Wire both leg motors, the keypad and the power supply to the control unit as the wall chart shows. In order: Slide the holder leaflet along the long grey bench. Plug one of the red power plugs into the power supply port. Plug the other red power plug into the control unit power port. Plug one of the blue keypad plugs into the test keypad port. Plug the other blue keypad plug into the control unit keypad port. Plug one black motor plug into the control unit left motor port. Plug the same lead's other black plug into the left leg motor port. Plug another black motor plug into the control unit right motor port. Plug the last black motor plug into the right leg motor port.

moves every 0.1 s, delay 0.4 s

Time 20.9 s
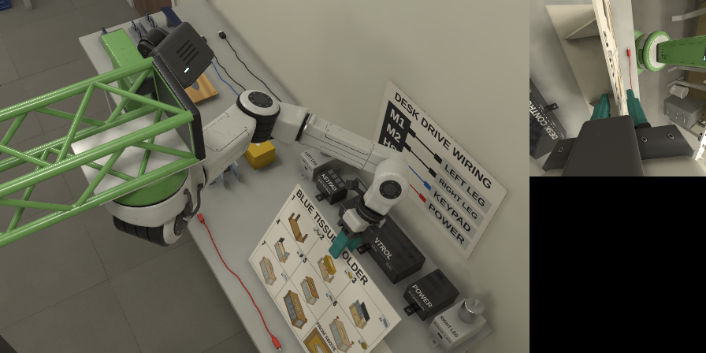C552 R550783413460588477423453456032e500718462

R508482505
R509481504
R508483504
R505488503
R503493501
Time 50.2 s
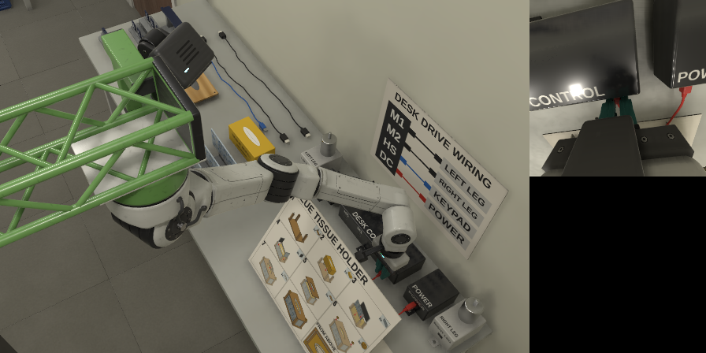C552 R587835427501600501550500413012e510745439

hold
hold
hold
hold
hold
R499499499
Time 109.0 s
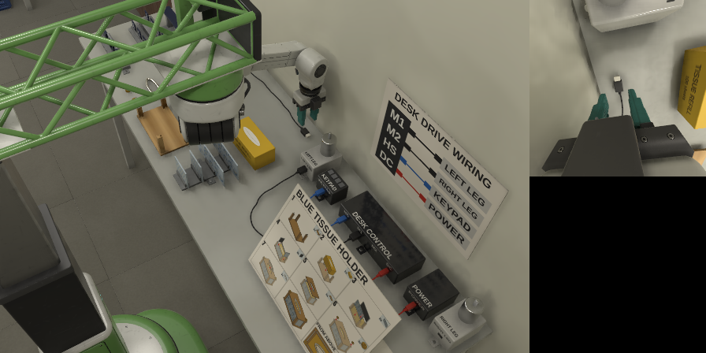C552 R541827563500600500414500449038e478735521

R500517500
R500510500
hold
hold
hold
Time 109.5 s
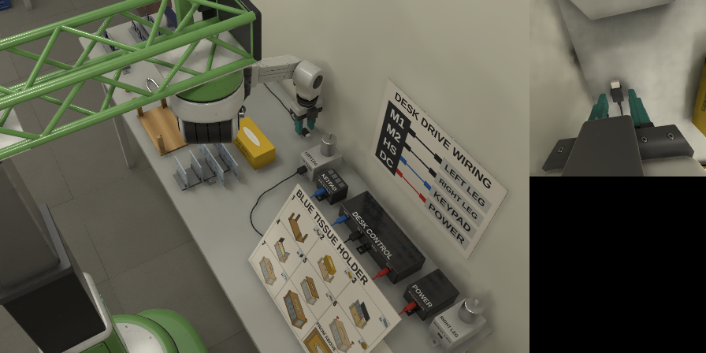C552 R540840565500600500414499449038e486741517

R500500500501500500462
hold
hold
hold
hold
hold
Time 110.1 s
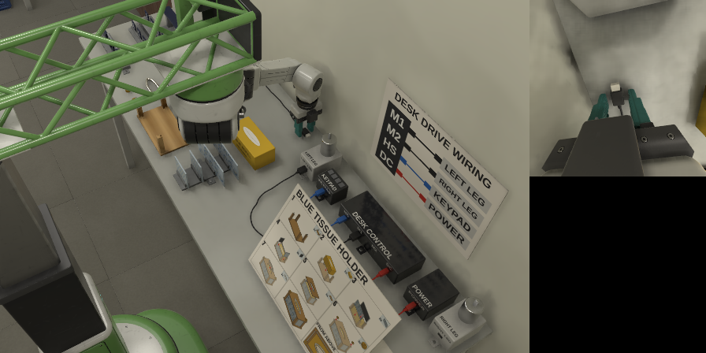C552 R540842565500600501414500450038e486742517

hold
hold
hold
hold
Re502495503
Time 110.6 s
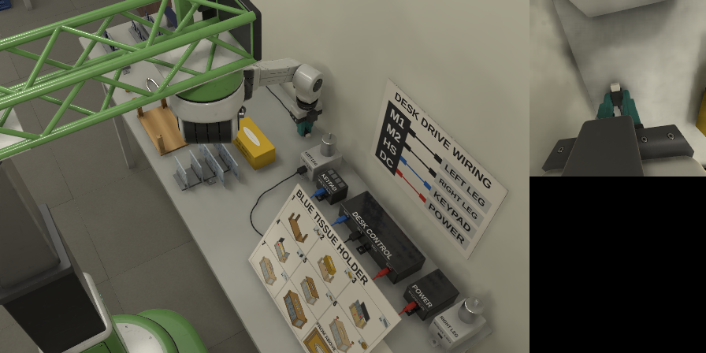C552 R540842565500600501414500449019e486742517

Re503491505
Re504489506
Re504490506
R500499500e505490505
Re505490505
Re505490505
Re505491504
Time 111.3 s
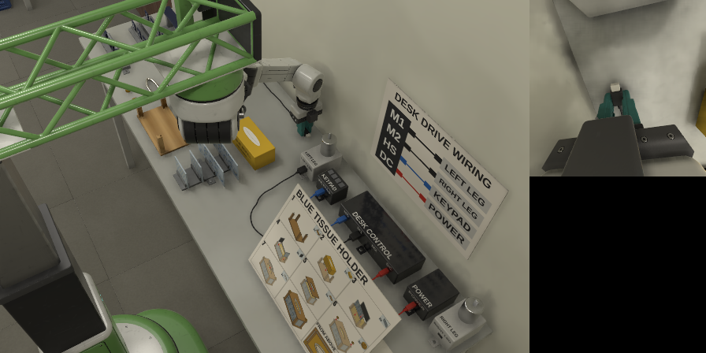C552 R540842565500600501414500449019e487738519

Re505491504
hold
hold
hold
R500496499
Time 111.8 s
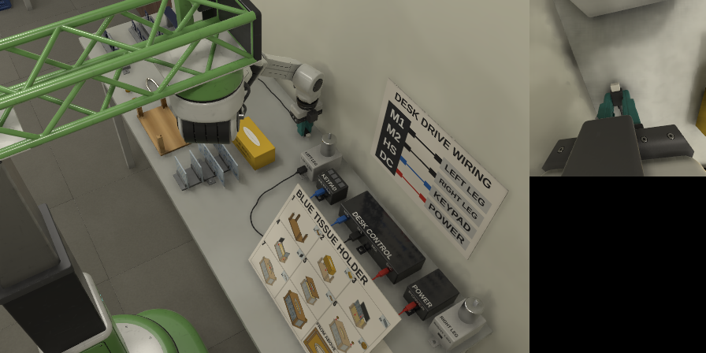C552 R540842565499600501414500449019e490733521

R500491499
R499482495500498500500e486487508
R498474490499495500500e477483509
R498467483499490499500e473474512
R497463476500487500500
R496462468500484500500
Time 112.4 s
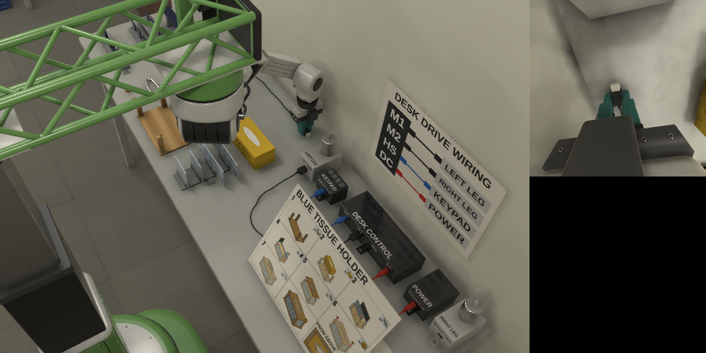C552 R540838564500600501414500449019e487729523

R496463463499481500500
R498469459498481500500
R502474456499481501500e489481503
R506482452499482501500e494492501
R510489450499483500500e497504499
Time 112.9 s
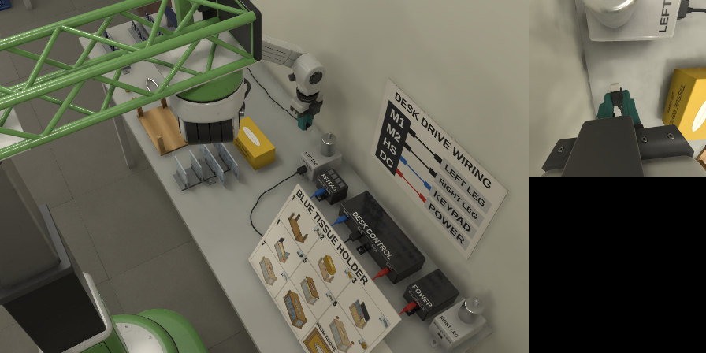C552 R538821552501600501427502432019e474712529

R513494448499485500500e503508499
R513496448500485500500
R514497447500485500500
R514497447499484500500
R514497447499484500500
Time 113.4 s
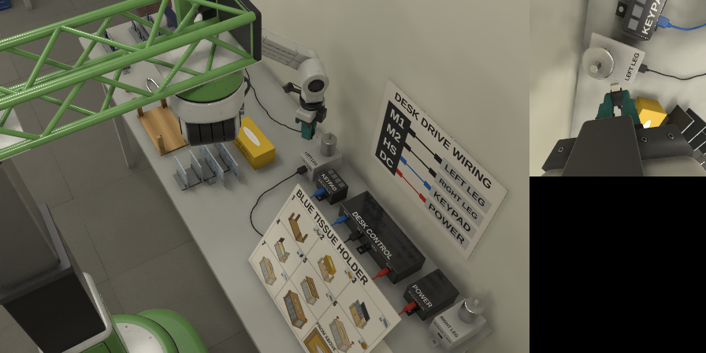C552 R541811528501600500453500412019e471708530

R514497448500485500500e526511497
R514498447500485500500e530513495
R514499447500485500500e531517493
R515503448499484500500e532522490
R516507451499484500500
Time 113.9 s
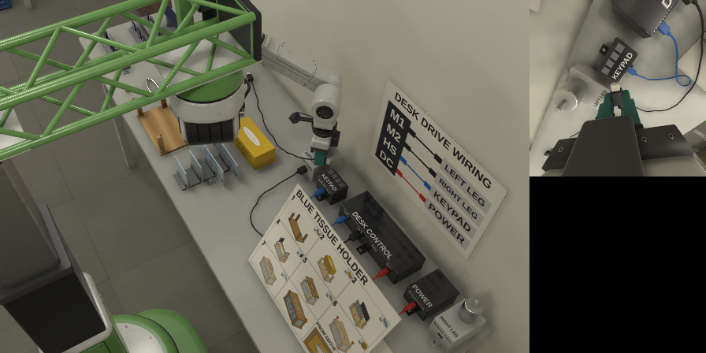C552 R548809500501600500479500402019e481713529

R518513453500484500500
R519518455500484500500
R520523456500484500500
R521525457500484499500
R521525457500484499500e531531469
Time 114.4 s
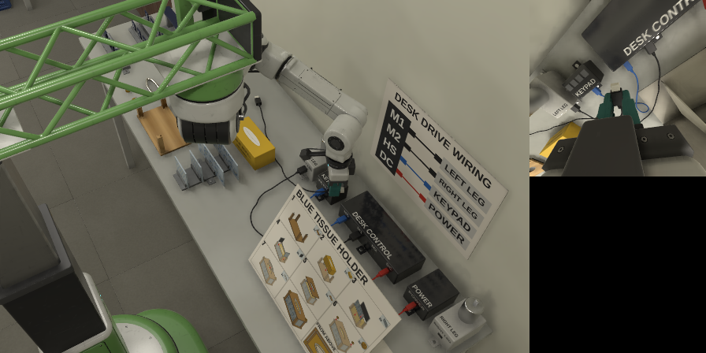C552 R556811474501600500507500400019e498725523

R520525458500485500500e529528468
R519524464500487500500e524525468
R516523471500488499500e518522471
R513519481500492499500
R510516489500495499500
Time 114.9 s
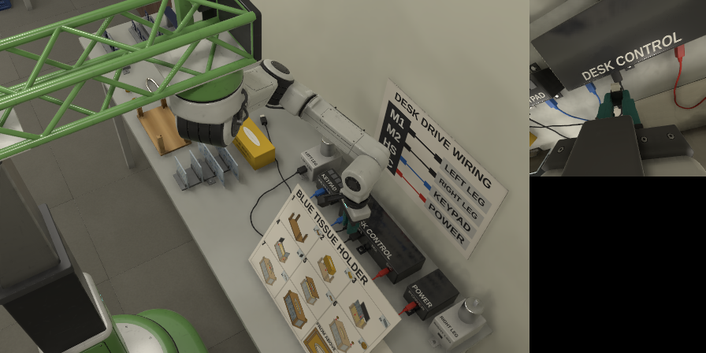C552 R568825449500600500538500408019e515743507

R507510496
R503506499
R502503501
hold
hold
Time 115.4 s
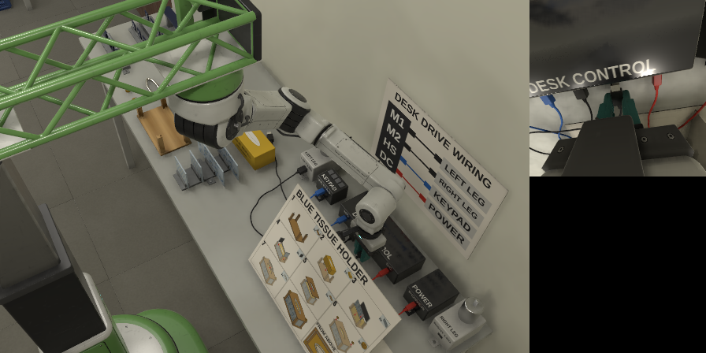C552 R574834439501600501550500414019e521751497

hold
R500499501
R501499501
R503499502
R505500502
R505500503
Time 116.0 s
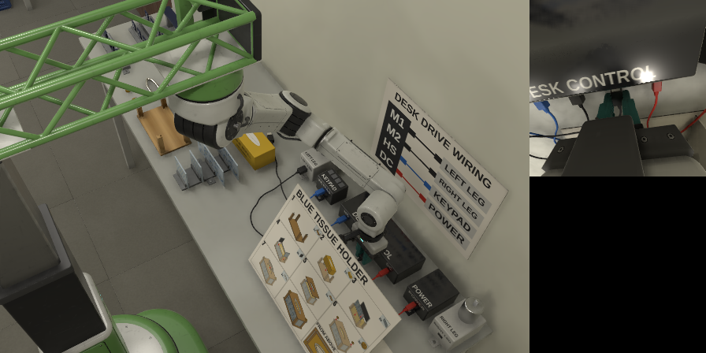C552 R575835440501600501550500414019e521751497

R506499503
R507499504
R507499504
R508499504
R509499505
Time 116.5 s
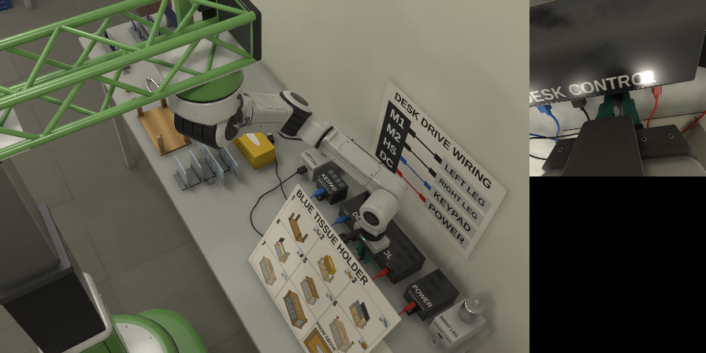C552 R577836440500600500550500413019e521751497

R509499505
R508499505
R509499505
R510499506
R500500500500500500500
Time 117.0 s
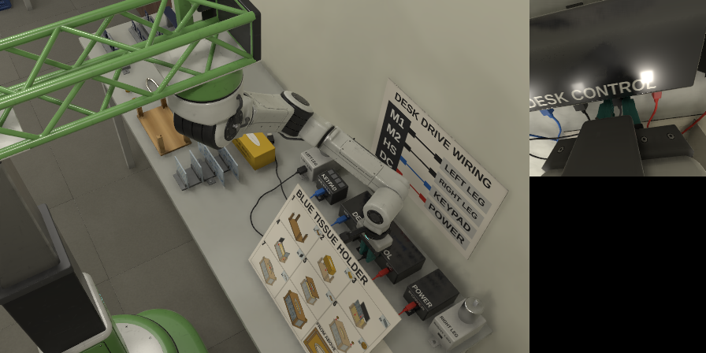C552 R578835441499600500550500414019e522750496

R500500500501500498500
hold
hold
hold
hold
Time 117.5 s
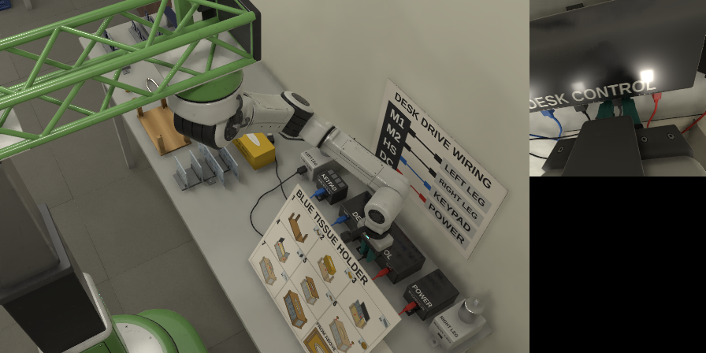C552 R578835441500600500550500413019e522751496

R500499500500500499500
R499499499
R498499499
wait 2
R500499500
hold
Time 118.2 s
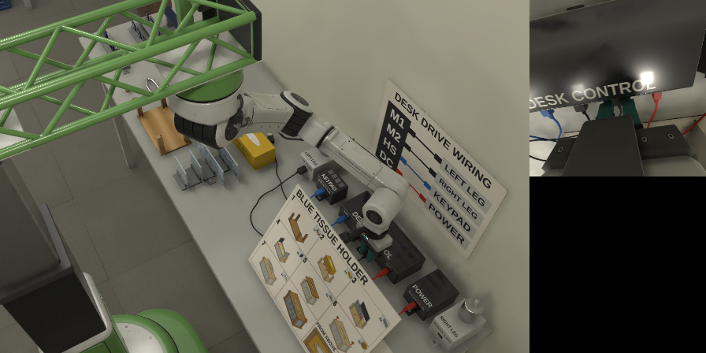C552 R578836441501600501550500413019e521751496

hold
hold
R500500500500500500512
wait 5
R499498499
R498494499
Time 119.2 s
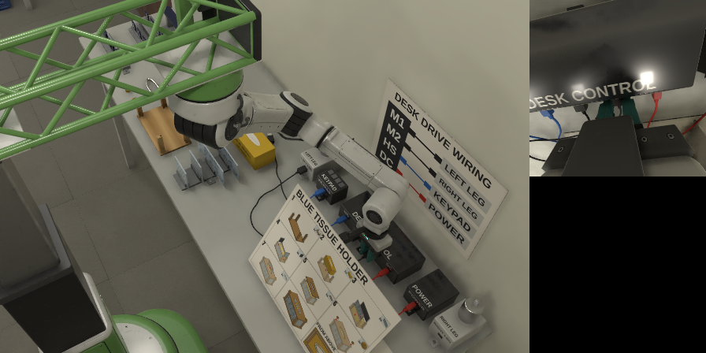C552 R578836441501600500550500413027e521751496

R496488500
R494483502500499500500
R491480507501496500500
R486479516500493500500
R479481525500490500500e474491523
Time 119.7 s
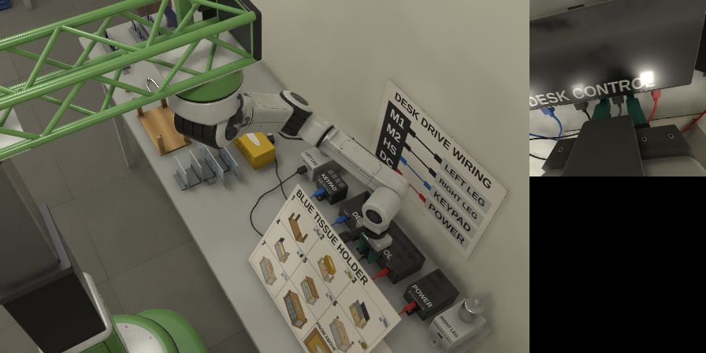C552 R577833441501600500550500413031e521750497

R472486535500487500500e464491526
R468492541500485501500e455492526
R466495544500484501500e450493523
R467497545500484501500e449491520
R467498545500485500500e449490516
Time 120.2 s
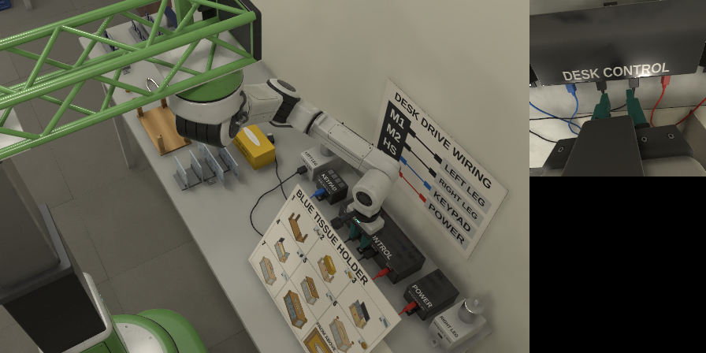C552 R569824451501600501562500422031e510746507

R466499546500486500500e449489513
R466499546500486501500e449489510
R467499546500485501500e451488506
R467500545500485500500e453487503
R466500546500485500500e455486501
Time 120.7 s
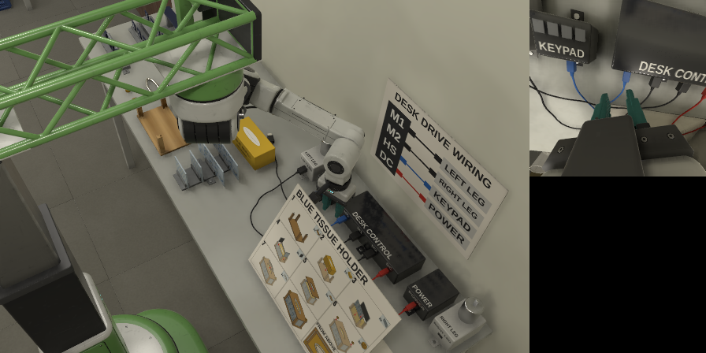C552 R551822475501600501581500442031e482741517

R466499545500486500500
R466499546500486500500
R467499546500485501500
R468499546500485501500e469489494
R469499546500486500500e473489494
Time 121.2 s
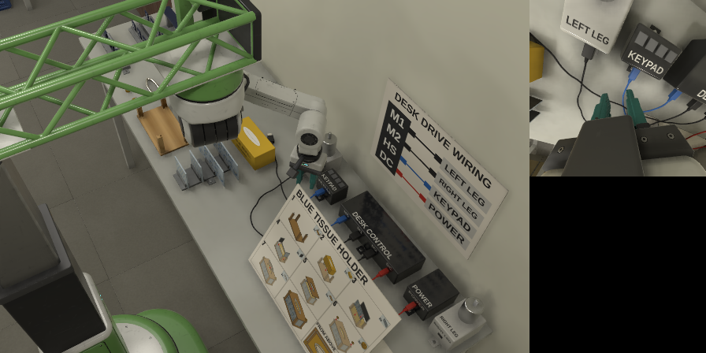C552 R533822499500600501594500466031e457735518

R472499548500486500500e478491495
R478499550500486500500e487495496
R483499552500486500500e495497499
R487499554500485500500e503498502
R491499553501486500500e509500505
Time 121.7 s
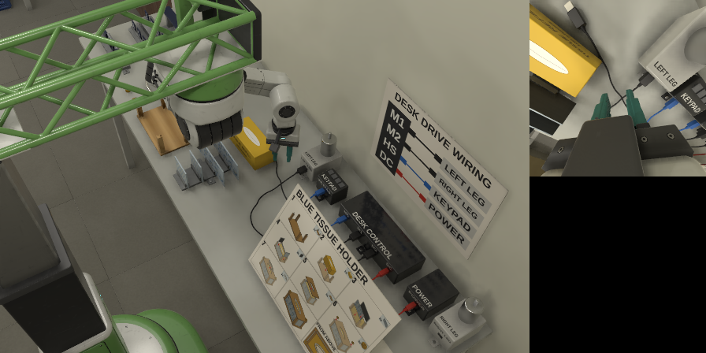C552 R517822524500600500600500492031e441729515

R494499548501488500500e512500506
R496499538500491500500
R497499526500493500500
R498500516501496500500
hold
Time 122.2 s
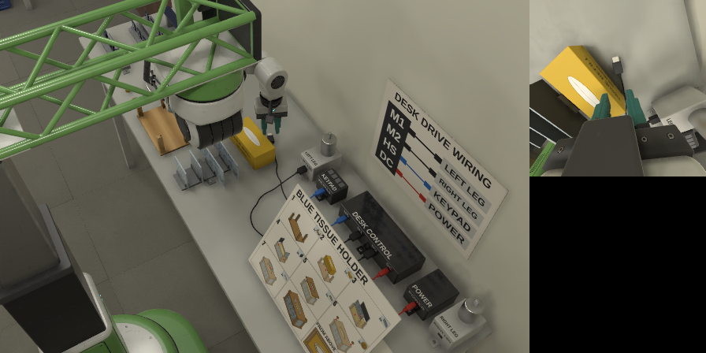C552 R510821551500600500599500517031e443729516

hold
hold
R502504499
R503511498500501500500
R505520496500502500500
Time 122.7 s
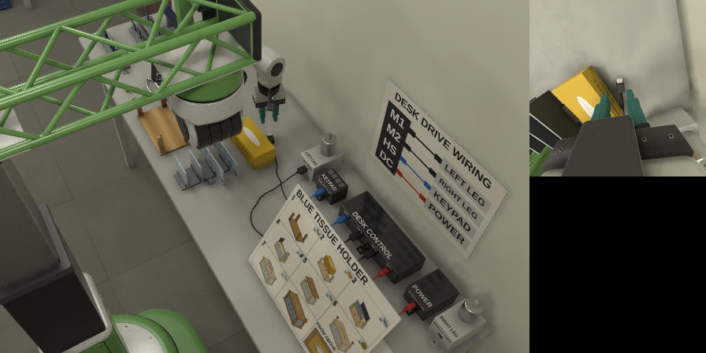C552 R509821559500600500597500523031e446729517

R505526495500502500500
R505529496
R502528497500501500500e512513497
R501523498
R500517499
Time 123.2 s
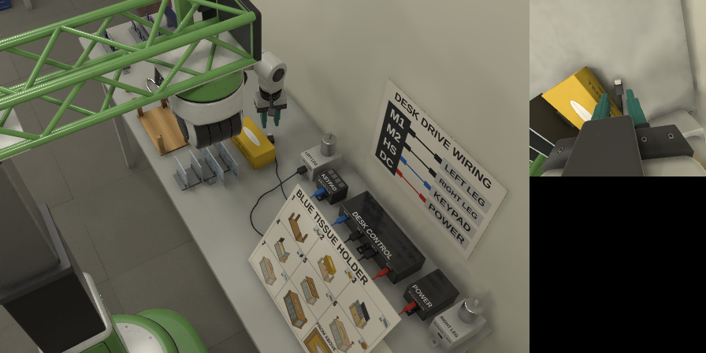C552 R511829558500600500598500521031e449734516

R501511497
R501506495
R501503494
R501501495
hold
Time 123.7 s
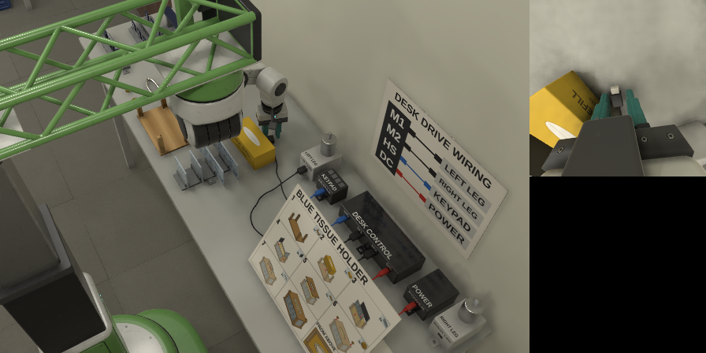C552 R512840557500600500598500520031e454739515

hold
hold
R500500500500500500469
hold
hold
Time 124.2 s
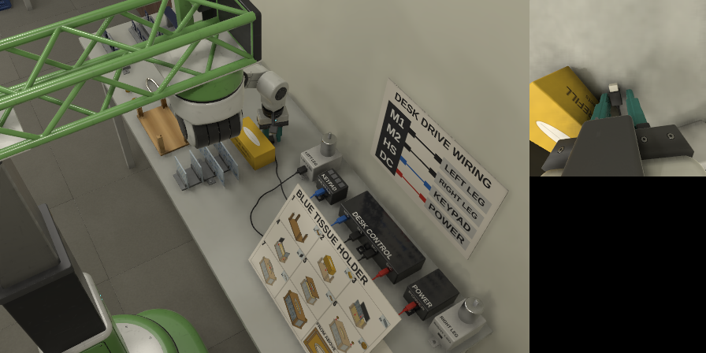C552 R512841555500600500598500520031e454740514

hold
hold
hold
hold
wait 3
R499495499
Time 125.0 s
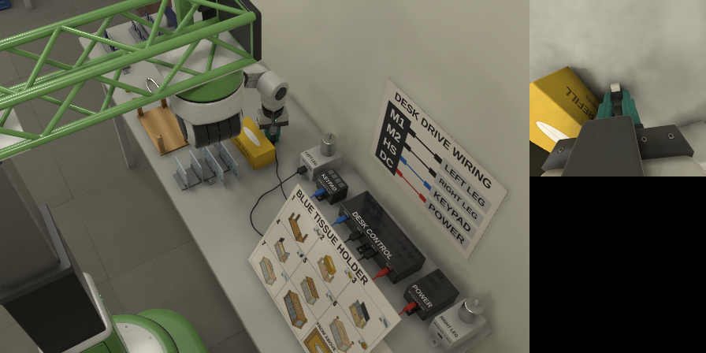C552 R512841555500600500598500520019e454740514

R499490498
R501483494500502500500
R504478488500504500500
R510474479500506500500e489484505
R515472471500509500500e492483506
R520472464500511500500e496485506
R523475460499512500500e503488507
R525480457499512500500
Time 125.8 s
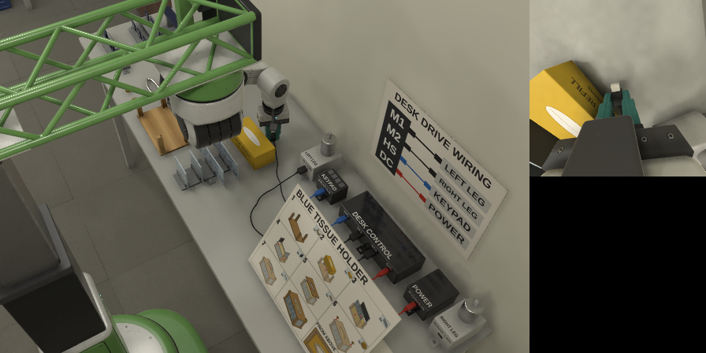C552 R513833551500600501599500517019e449735515

R525485456500512500500
R525491453500510500500
R525496452499509500500e521504505
R526499452499508500500
R526500452500508500500
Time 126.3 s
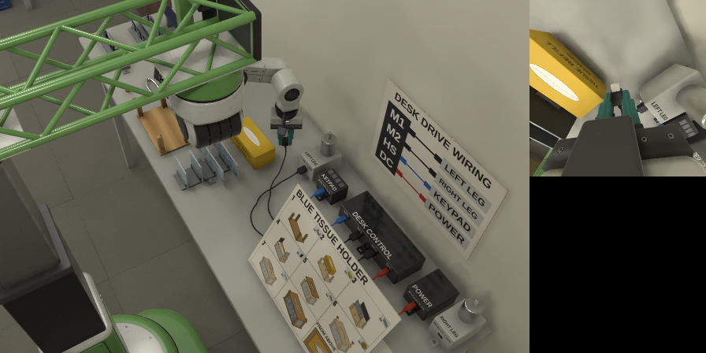C552 R525820531500600501600500496019e450730519

R526501451500508500500
R525501452500508500500e534511500
R525501452500508500500e537510499
R526500451500508500500e539512496
R526500451500507500500e540514493
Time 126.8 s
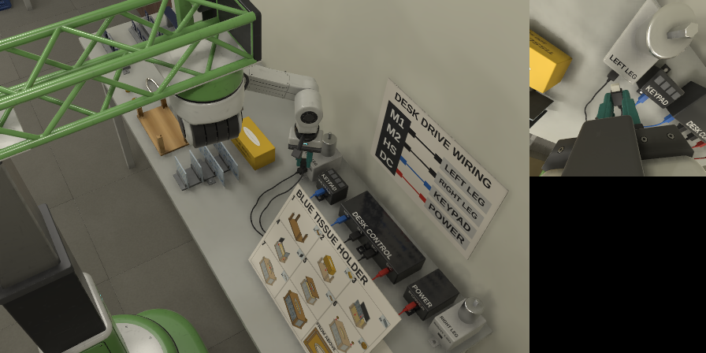C552 R538819506500600501598500480019e462734520

R526500451500507500500e542514491
R525501452500508500500e543514489
R526500452500508500500e544514486
R526500452500508499500e544513482
R526500451500508499500e544512479
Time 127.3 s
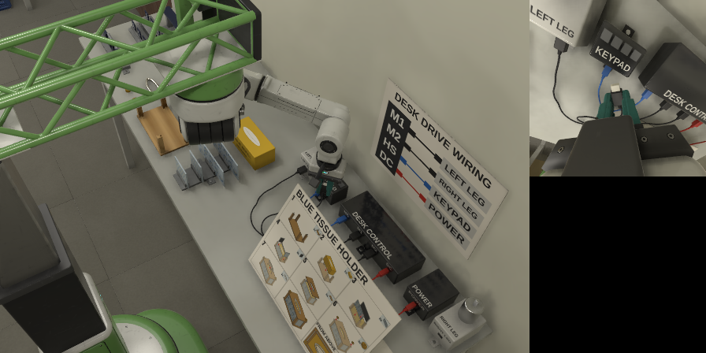C552 R552819480500600501594500467019e483741517

R525501451500508500500e544511476
R525501452500508500500e544509474
R526500451500508499500e543507471
R526500452500507499500e542506469
R525500452500507500500e540504467
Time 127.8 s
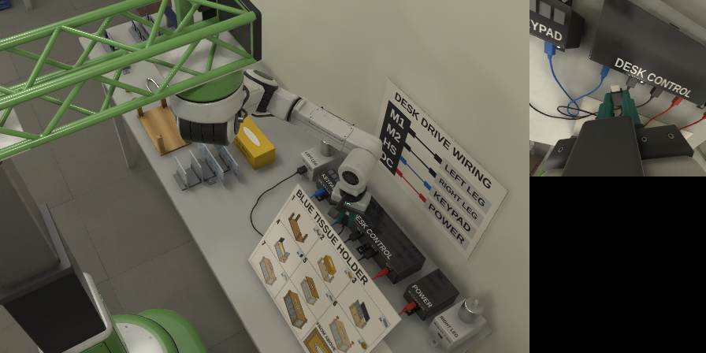C552 R567820452500600501588501452019e507747508

R525500452499508500500e539502465
R526500451499508499500e537500462
R526501451500508499500e536498460
R525500452500508499500e534496458
R526500452500508499500e531495457
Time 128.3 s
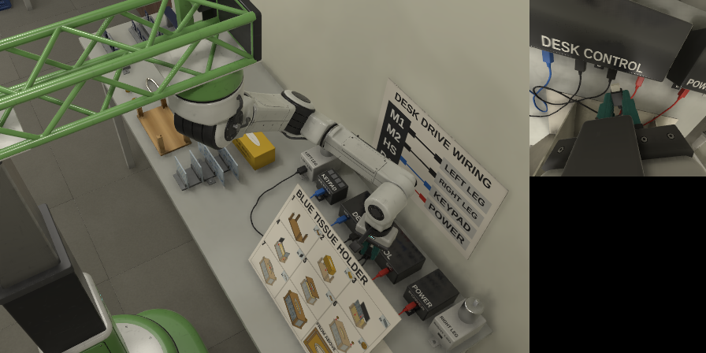C552 R579820429500600501581501441019e529750491

R526501452500508499500e529493454
R526503453500509499500e527492452
R526507455499511499500e523491451
R526513458499512499500
R524519465499512499500
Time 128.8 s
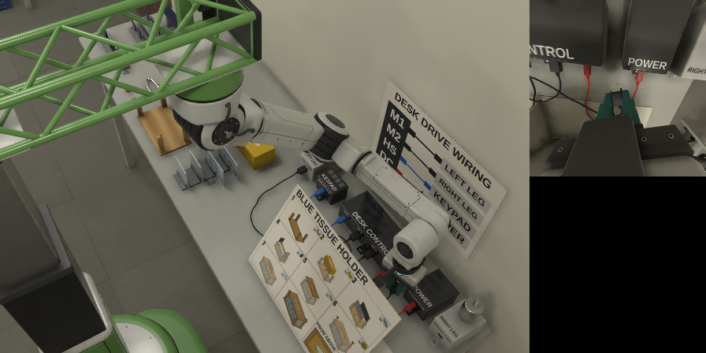C552 R592821404500600501572501430019e547747467

R522522473500511499500
R518520484500509499500
R513517492500506499500
R508512498
R505507500
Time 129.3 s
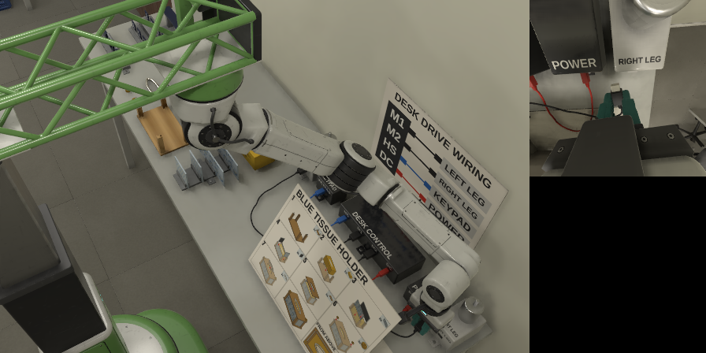C552 R605828382500600501556501417019e556744441

hold
hold
hold
R500500501
R501500501
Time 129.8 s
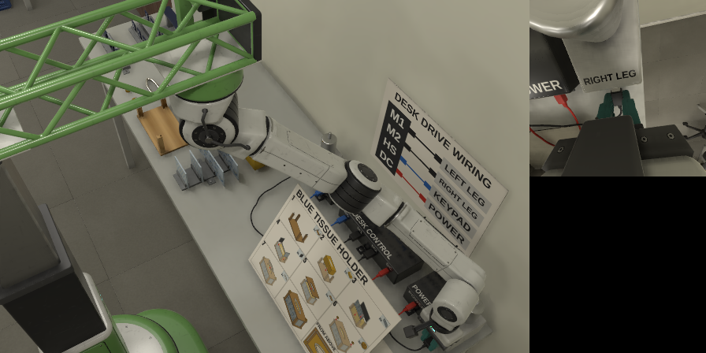C552 R610835378501600501550500413019e556744432

R503500502
R505499502
R505499503
R505499503
R505499503
R506499503
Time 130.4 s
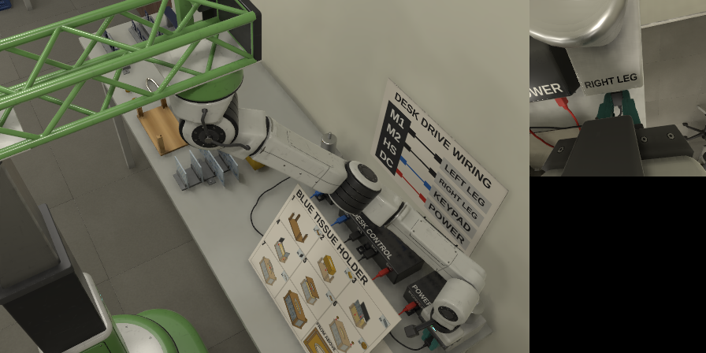C552 R611835379501600501550500414019e556743432

R507499504500500499500
R508499505
R509499505
R510499505
R509499505
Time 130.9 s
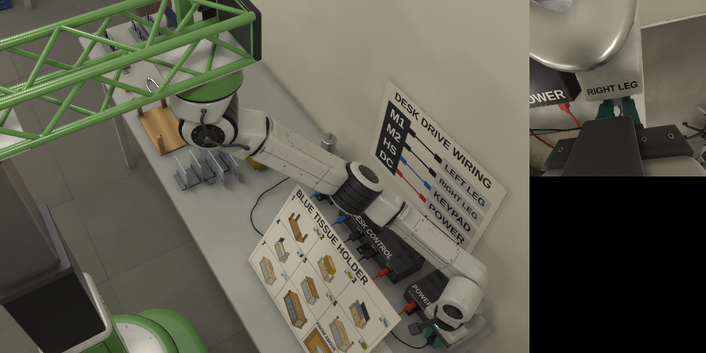C552 R613835380500600501550501413019e556743431

R509499505
R510499506
R500500500500500500500
R500500500500500498500
hold
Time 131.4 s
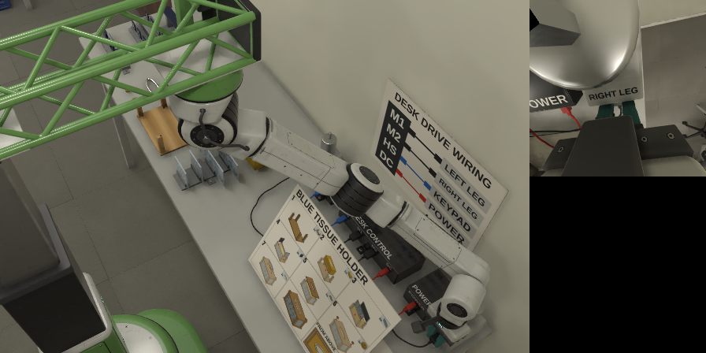C552 R614835381499600500550501413019e556742429

hold
hold
hold
R500499501501499499500
R499499500
